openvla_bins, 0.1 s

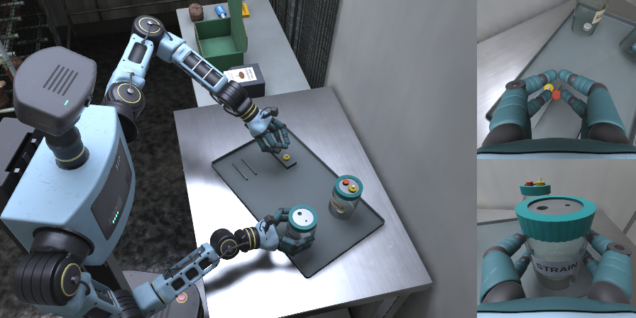R 172 191 1195, 94 -13 31, 30 74 -60, 71, tips 19 -44 131, 19 43 131, -19 44 131, -19 -43 131. L 133 -43 1341, 69 64 33, -40 72 -57, 0, tips 19 10 129, 19 -6 128, -19 -14 130, -19 14 131. Base. Camera 1118, -1 -63 -78

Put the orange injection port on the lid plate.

128 128 128 128 128 128 127 128 128 128 128 128 128 128 128 128 128 128 128 130 138 112 127 135 137 0 128 128 128 128 128 128 128 128 128 128 128 128 128 128 128
